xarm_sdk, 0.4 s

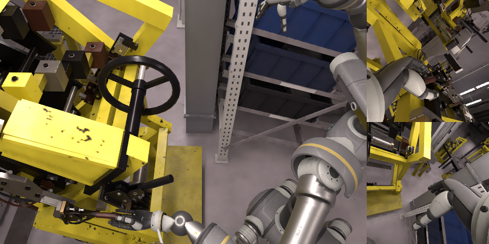R 431 30 1608, 0 0 -100, 100 0 0, 81, tips 13 -10 103, 18 89 104, 3 90 105, -11 90 102, -24 88 86. L 392 729 1268, 61 61 51, -46 -26 85, 46, tips 12 -9 105, 17 -69 105, 4 -66 105, -11 -70 102, -23 -72 92. Camera 9 786 2166, 46 -41 -79, -68 -73 -1
right.set_servo_cartesian([430.6, 29.5, 1607.9, -180.0, -0.1, 90.0])
right.set_gripper_position(850)
right.move_thumb(12.5, -10.3, 103.3)
right.move_index(17.8, 89.0, 104.3)
right.move_middle(3.3, 89.6, 105.3)
right.move_ring(-10.6, 89.9, 102.2)
right.move_little(-23.7, 87.8, 85.8)
left.set_servo_cartesian([392.1, 728.8, 1267.6, 59.1, 6.9, 130.9])
left.set_gripper_position(488)
left.move_thumb(12.3, -8.8, 104.8)
left.move_index(17.3, -69.2, 105.1)
left.move_middle(3.8, -66.2, 104.6)
left.move_ring(-10.5, -70.1, 102.3)
left.move_little(-23.3, -71.8, 92.0)

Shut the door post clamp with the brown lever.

right.set_servo_cartesian([430.7, 29.6, 1607.7, -180.0, -0.1, 90.0])
left.set_servo_cartesian([390.3, 727.3, 1275.7, 59.5, 6.9, 130.9])
left.set_gripper_position(508)
left.move_thumb(12.3, -8.9, 104.8)
left.move_index(17.3, -69.4, 105.1)
left.move_middle(3.8, -69.2, 105.6)
left.move_ring(-10.5, -70.5, 102.3)
left.move_little(-23.4, -71.5, 92.0)
